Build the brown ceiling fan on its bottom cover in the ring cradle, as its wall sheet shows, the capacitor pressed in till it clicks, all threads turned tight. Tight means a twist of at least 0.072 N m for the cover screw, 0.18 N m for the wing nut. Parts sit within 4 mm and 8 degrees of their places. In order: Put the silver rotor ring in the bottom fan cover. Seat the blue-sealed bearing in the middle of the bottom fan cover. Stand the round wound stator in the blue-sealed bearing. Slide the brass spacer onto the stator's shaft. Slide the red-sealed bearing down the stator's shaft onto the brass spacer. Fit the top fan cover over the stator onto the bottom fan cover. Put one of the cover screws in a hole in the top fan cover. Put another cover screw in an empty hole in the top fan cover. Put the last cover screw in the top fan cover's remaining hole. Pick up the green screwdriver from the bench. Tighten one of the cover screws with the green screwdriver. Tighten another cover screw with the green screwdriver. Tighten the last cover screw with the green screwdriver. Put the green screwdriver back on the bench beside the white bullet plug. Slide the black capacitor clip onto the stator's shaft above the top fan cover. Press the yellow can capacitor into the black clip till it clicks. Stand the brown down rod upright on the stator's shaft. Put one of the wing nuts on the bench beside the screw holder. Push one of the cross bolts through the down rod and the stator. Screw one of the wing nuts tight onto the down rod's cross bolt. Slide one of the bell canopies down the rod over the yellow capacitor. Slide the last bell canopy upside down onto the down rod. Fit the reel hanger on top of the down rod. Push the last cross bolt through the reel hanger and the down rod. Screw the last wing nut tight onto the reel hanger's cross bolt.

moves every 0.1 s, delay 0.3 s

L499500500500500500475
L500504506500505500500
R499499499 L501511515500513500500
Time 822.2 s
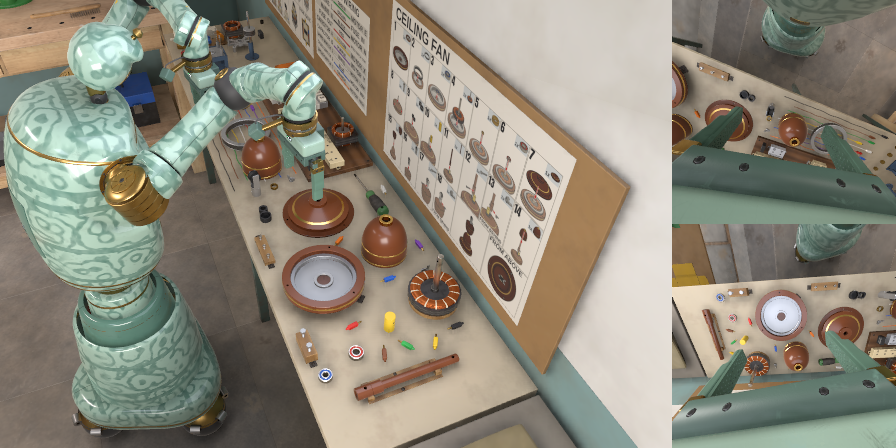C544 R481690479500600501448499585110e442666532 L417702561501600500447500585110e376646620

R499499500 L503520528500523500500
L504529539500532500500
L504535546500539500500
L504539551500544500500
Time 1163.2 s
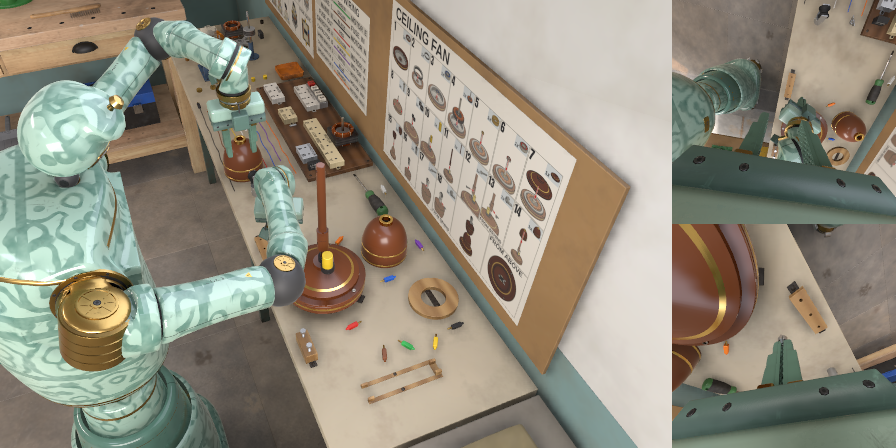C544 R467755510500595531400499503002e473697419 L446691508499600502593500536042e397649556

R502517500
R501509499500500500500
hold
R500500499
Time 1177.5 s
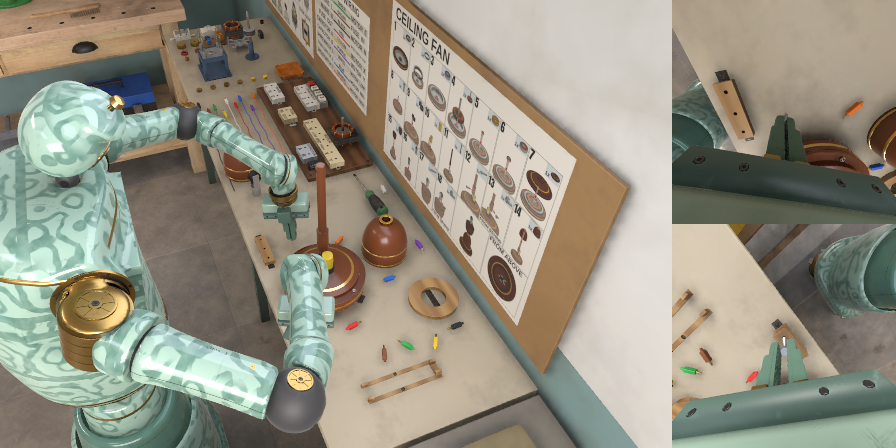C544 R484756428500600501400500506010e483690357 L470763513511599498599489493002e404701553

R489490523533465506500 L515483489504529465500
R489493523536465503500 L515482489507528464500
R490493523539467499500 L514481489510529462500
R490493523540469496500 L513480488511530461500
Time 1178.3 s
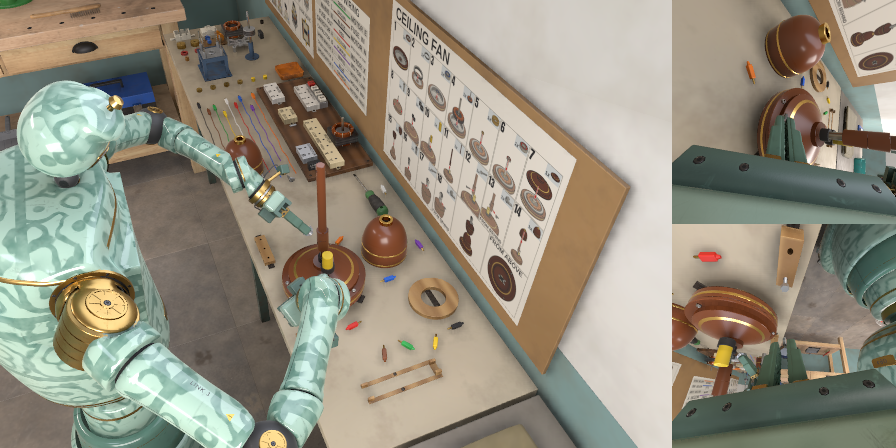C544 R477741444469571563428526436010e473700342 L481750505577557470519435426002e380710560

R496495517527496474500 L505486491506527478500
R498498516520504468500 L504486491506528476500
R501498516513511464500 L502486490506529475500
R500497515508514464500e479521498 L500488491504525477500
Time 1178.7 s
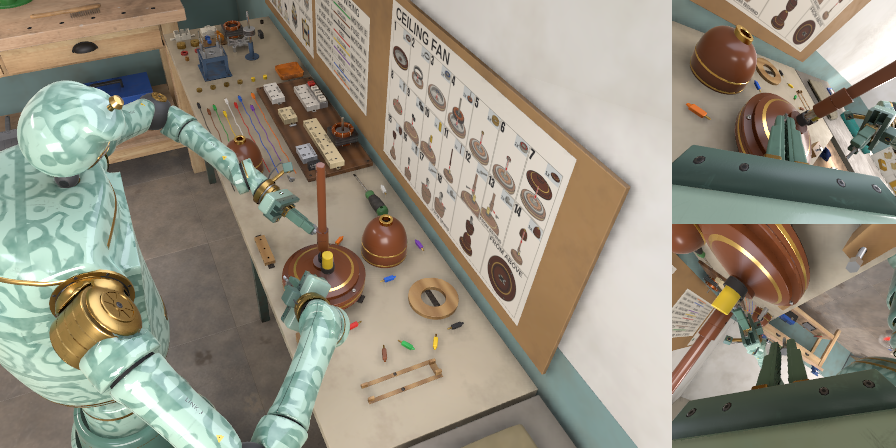C544 R475738453470541586461578450010e463717340 L485743499575527439456452424002e386696563

R500495513505514465500e468536507 L501490493502520480500
R501495512503514465500e459546516 L501491494501517481500
R503496513500516462500e450550527 L501491494501514483500
R504496514497519458500e441551537 L500493495500511486500
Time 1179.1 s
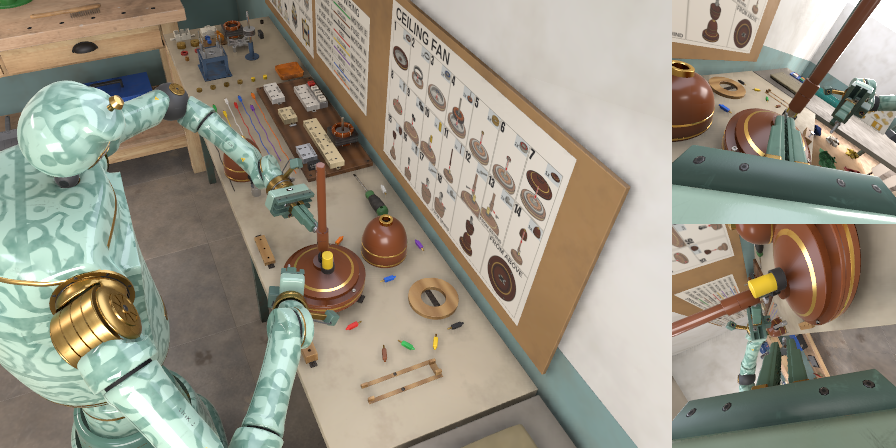C544 R475737459499537593495593463010e457723338 L485738496557512419422475442002e395692560

R504494513492522456500 L500494496500509490500
R503494511488524457500 L500496498500507493500
R502494511484525459500 L500497499500504496500
R500494510481525462500
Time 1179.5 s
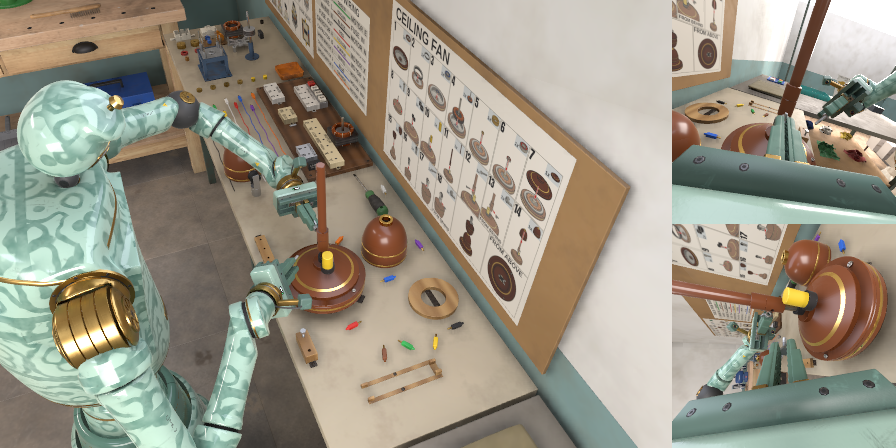C544 R476736464537528588538582458010e438742348 L486735493542502409409495458002e402695556

R499494509479524467500
R498494508479523472500
R497495507483519479500e485501533
R496496506487514485500e502500521
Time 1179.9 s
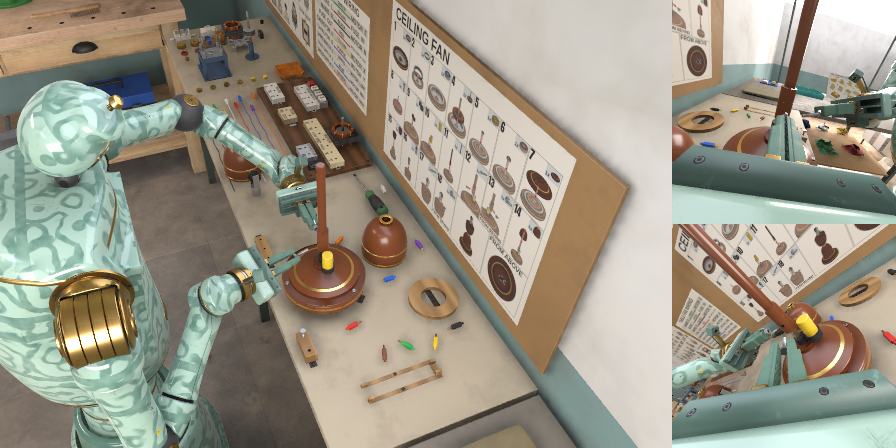C544 R476734469576514564555539426010e414753369 L486734493537500407407500463002e405696554

R498497503491509489500
R499497502494506493500
R499498501497503496500
hold
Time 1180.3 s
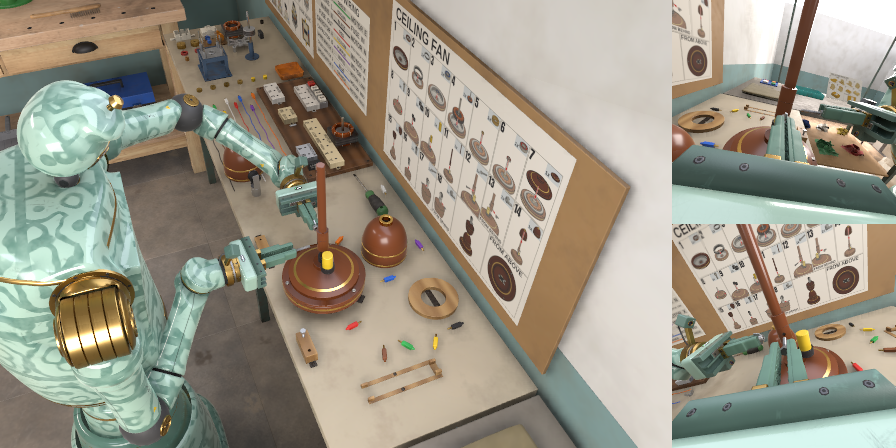C544 R475733471591503541541506409010e407754382 L486734493537500407407499463002e405696554

hold
hold
hold
hold
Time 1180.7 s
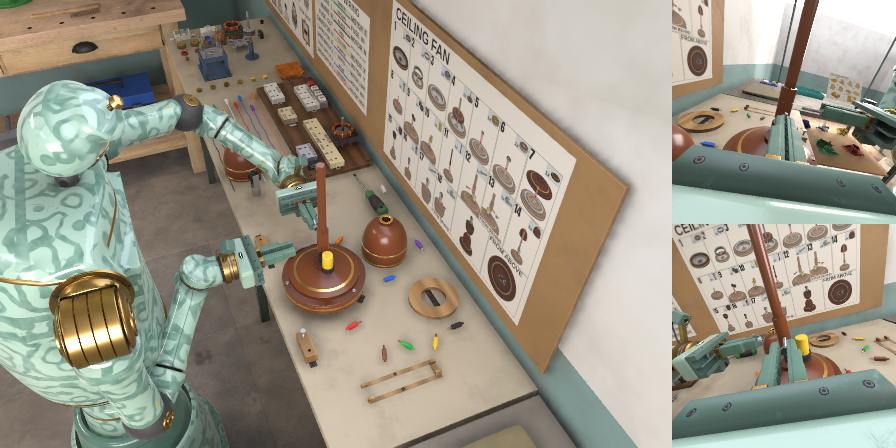C544 R475732472593499537537500407010e408754385 L486734493537500407407499463002e405696554

hold
R503504503
R505508506
R507506506
R507502504
R504501502
R501500501
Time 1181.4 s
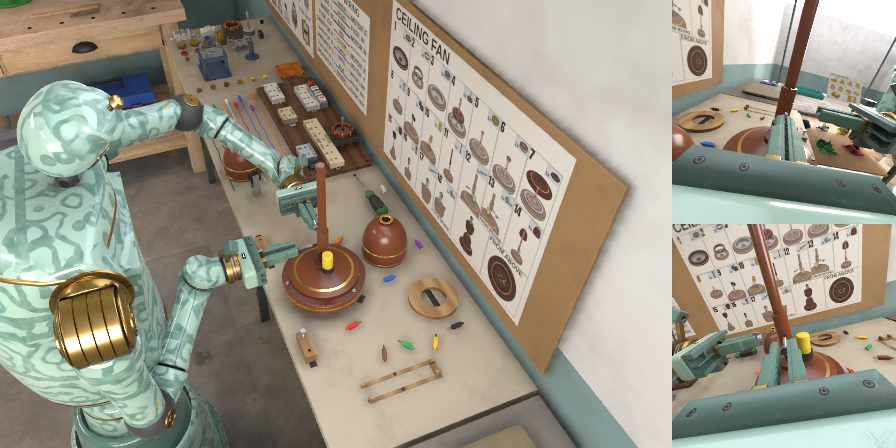C544 R477734473593499537537500407010e409754385 L486734493537500407407499463002e405696554

hold
hold
hold
R502500501
R504500501
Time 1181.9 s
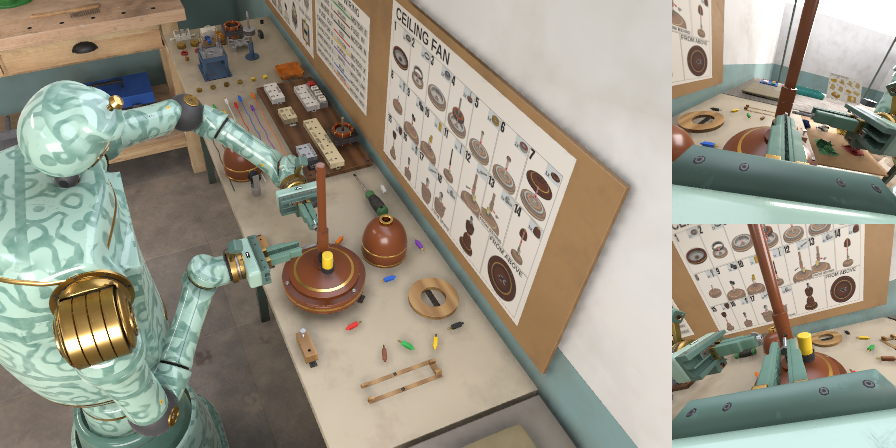C544 R478734474593499537537500407010e410754387 L486734493537500407407499463002e405696554

R505499502
R505499502
R505500502
R499500499
hold
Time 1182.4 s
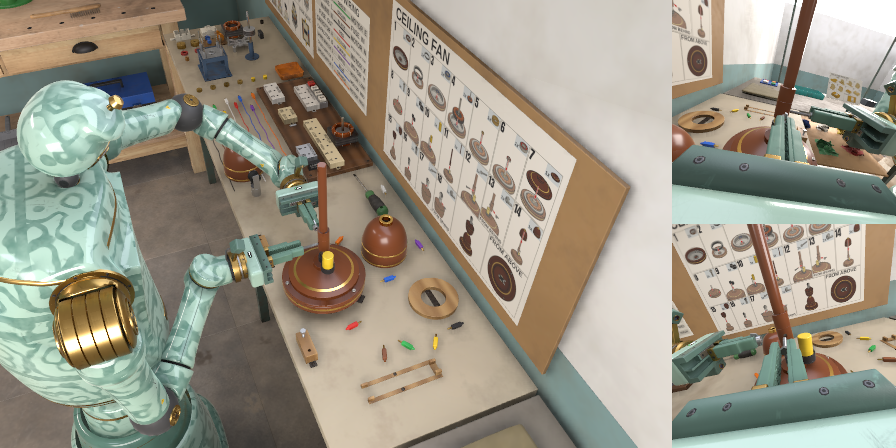C544 R480734475593500537537500407010e411754387 L486734493537500407407499463002e405696554

hold
hold
hold
hold
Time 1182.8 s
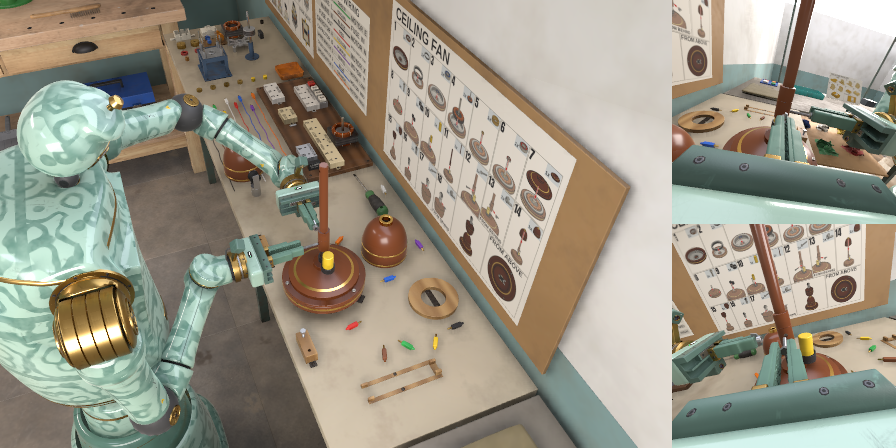C544 R480735475593499537537500407010e411754387 L486734493537500407407499463002e405696554

R501499500
R501499499
R502500499
R501501500
R501501501
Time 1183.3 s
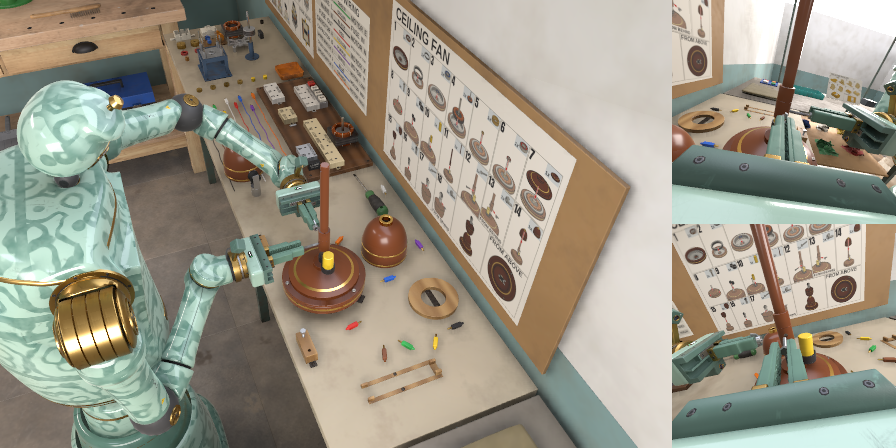C544 R480734475593500537537500407010e411754387 L486734493537500407407499463002e405696554

R501501502
R501500502
R501499501
R501498501
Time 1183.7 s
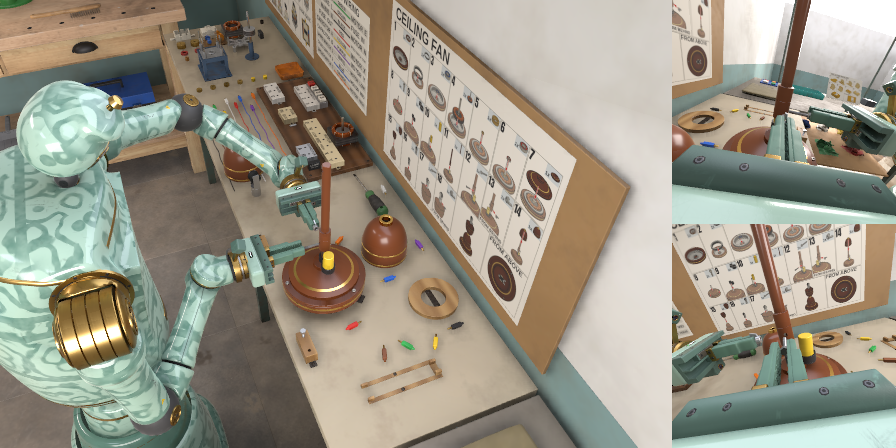C544 R480735475593499537537500407010e411754387 L486734493537500407407499463002e405696554

R501497500
hold
R502498498
R502499498
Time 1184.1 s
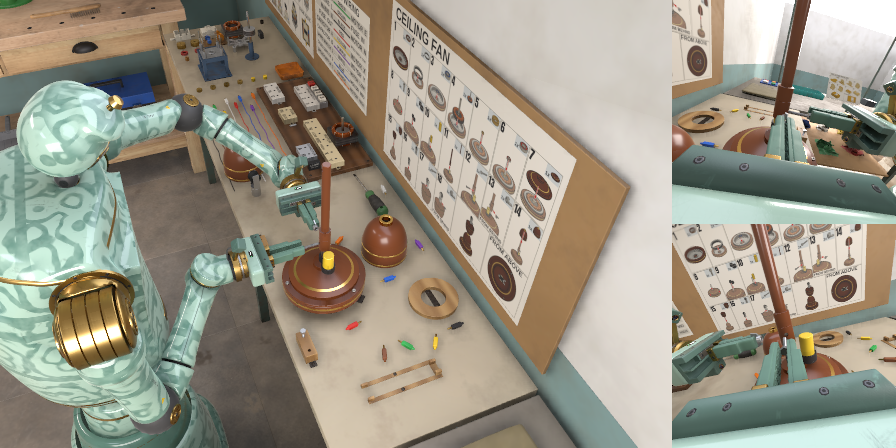C544 R480735475593500537537500407010e411754388 L486734493537500407407499463002e405696554

R502500498
R502501499
R502501500
hold
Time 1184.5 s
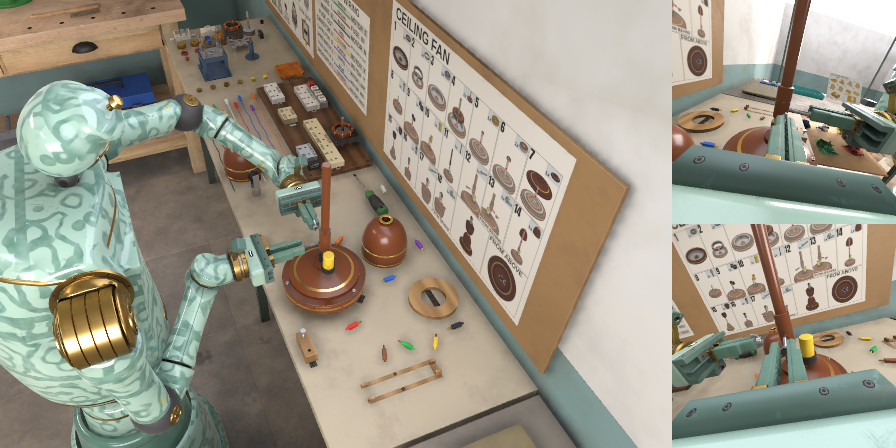C544 R480734475593499538538500407010e412754387 L486734493537500407407499463002e405696554

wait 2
R504500501
R506500502500499501500
R500500500500500500500
hold
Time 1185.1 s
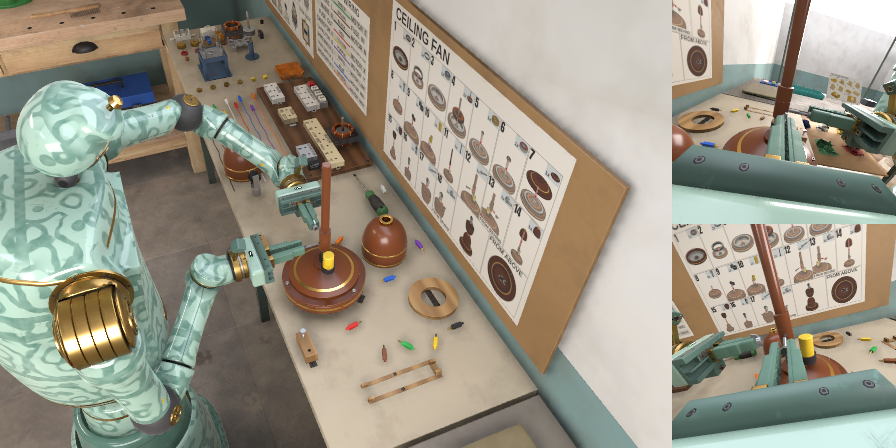C544 R480734475593499537537500407010e412754387 L486734493537500407407499463002e405696554

hold
hold
hold
hold
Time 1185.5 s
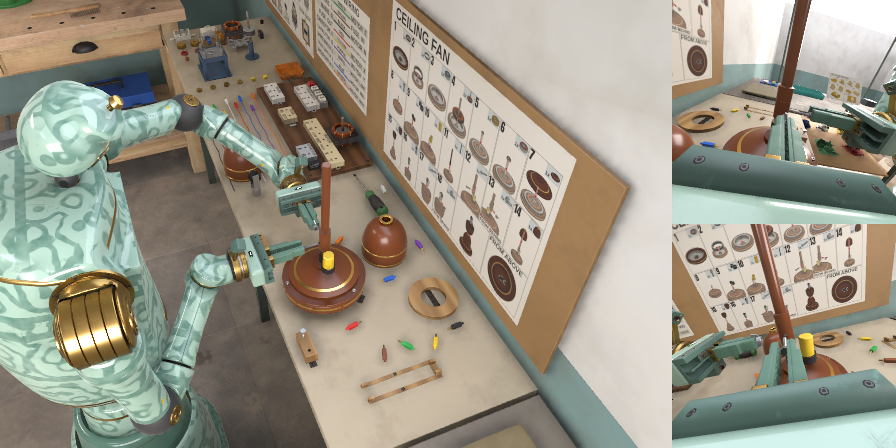C544 R480734475593499537537500407010e411754387 L486734493537500407407499463002e405696554

hold
R495500497
R489500495
R487500494
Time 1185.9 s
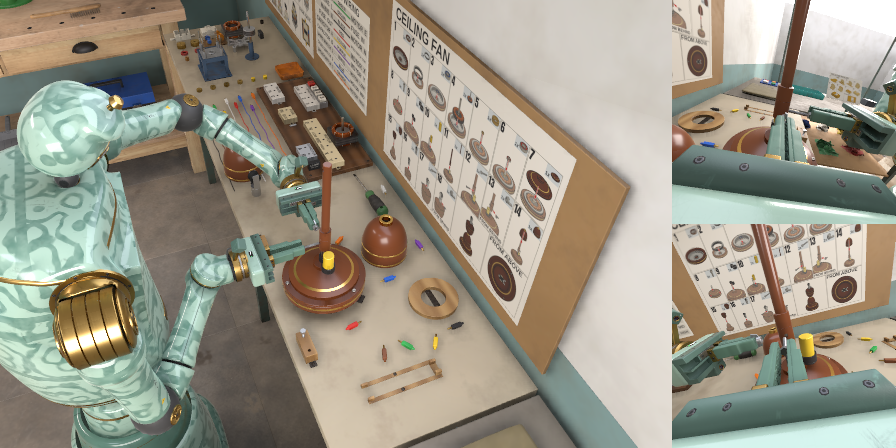C544 R480734475593499537537500407010e411754387 L486734493537500407407499463002e405696554

R490499496
R495499498
hold
hold
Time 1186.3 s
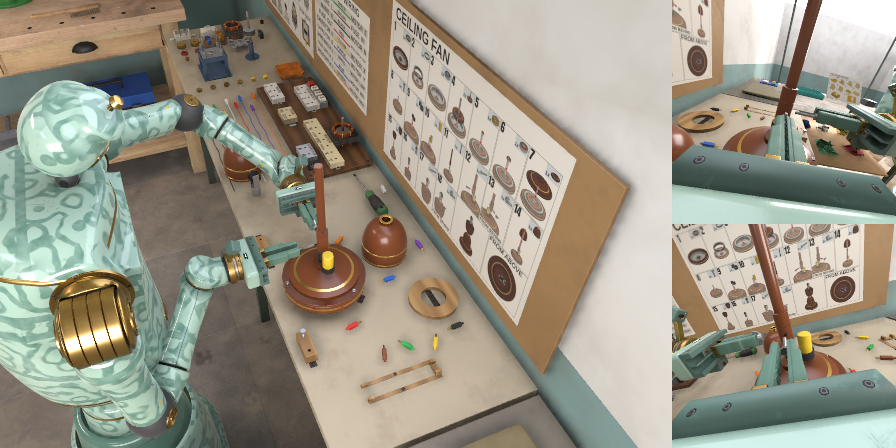C544 R477734473593499537537500407010e409754386 L486734493537500407407499463002e405696554

hold
hold
hold
hold
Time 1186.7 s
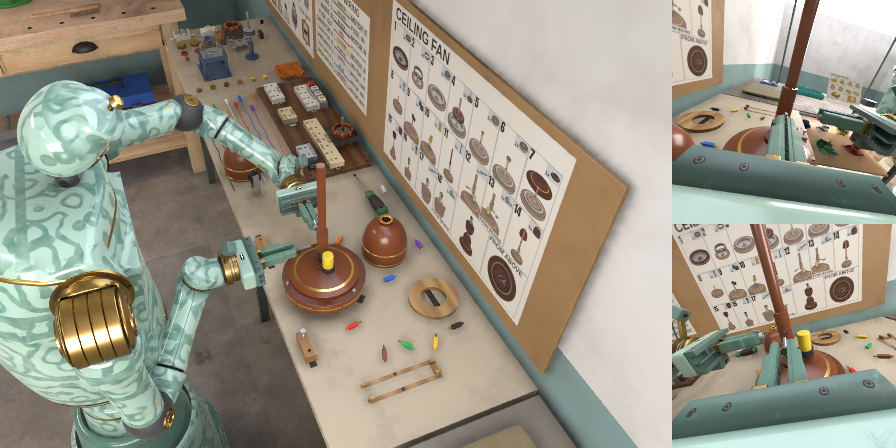C544 R475734473593499537537500407010e408754385 L486734493537500407407499463002e405696554

R503499500500499500500
R506499501
R507500502
R506500502
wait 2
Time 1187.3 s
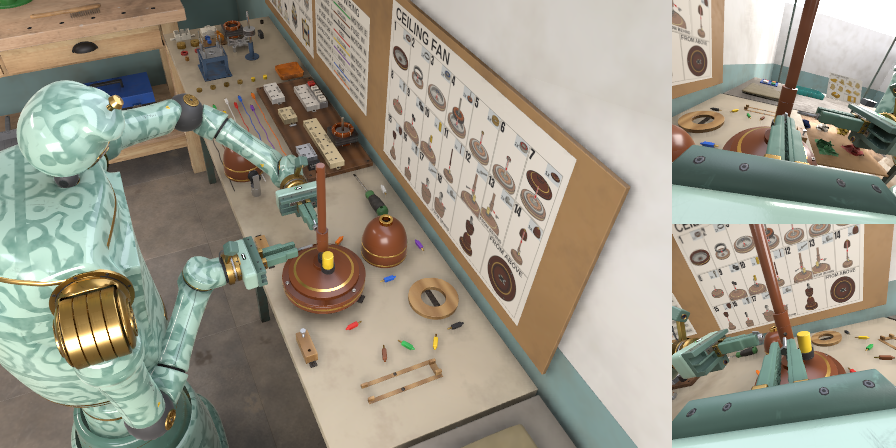C544 R477734473592499538538500408010e409754385 L486734493537500407407499463002e405696554

hold
R501500501
R503500502
R504499502
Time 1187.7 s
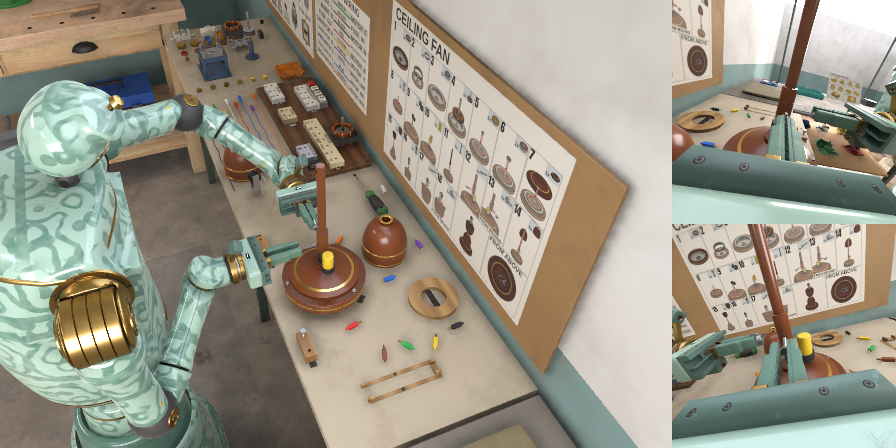C544 R478734474592499538538500408010e410754386 L486734493537500407407499463002e405696554

R505499502
R505499502
R505500502
R500500499
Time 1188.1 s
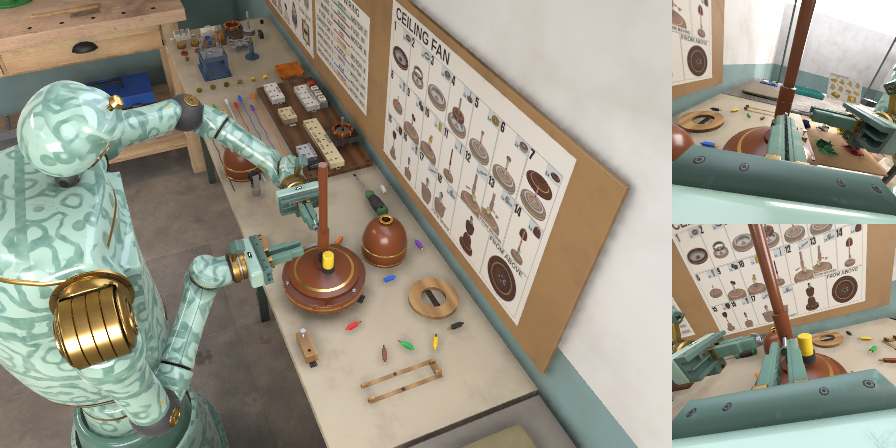C544 R480734474592499538538500408010e411754386 L486734493537500407407499463002e405696554

hold
hold
hold
hold
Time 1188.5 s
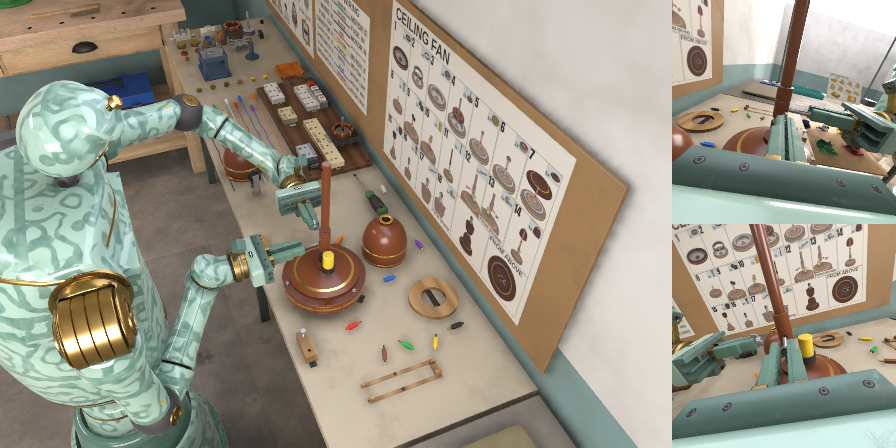C544 R480734474592499538538500408010e412754387 L486734493537500407407499463002e405696554

hold
hold
R501500499
hold
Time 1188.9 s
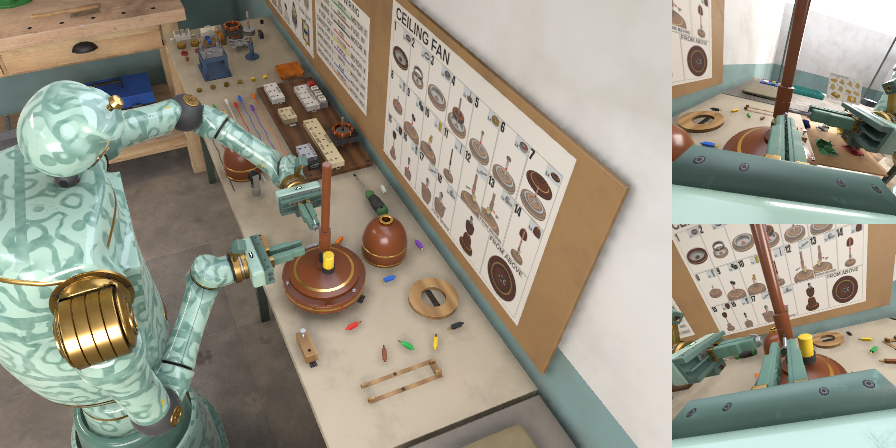C544 R480734474592499538538500408010e412754387 L486734493537500407407499463002e405696554

R502500500
hold
R501501501
R501500502
hold
R501498501
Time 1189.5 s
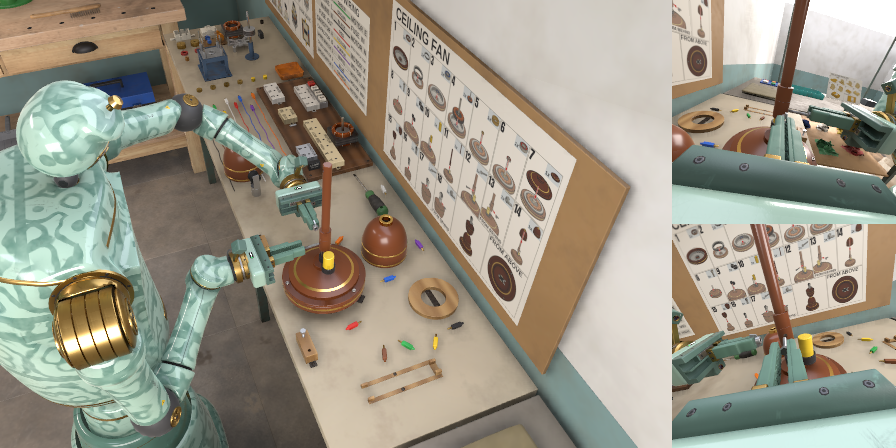C544 R480734474592499538538500408010e412754386 L486734493537500407407499463002e405696554

hold
R501498500
R502498499500500500500
R502499498
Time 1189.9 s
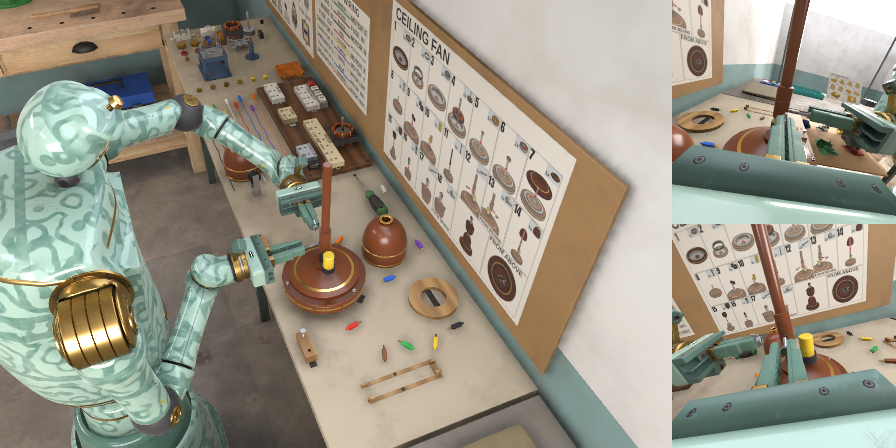C544 R480734475592500538538500408010e412754387 L486734493537500407407499463002e405696554

R502500498
hold
R502501500
hold
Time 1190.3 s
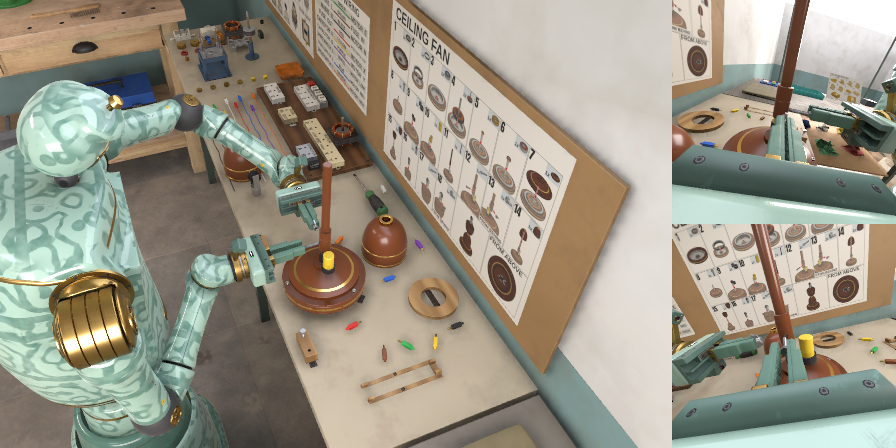C544 R480734475592500539539500408010e412754387 L486734493537500407407499463002e405696554

R501500501
hold
hold
hold
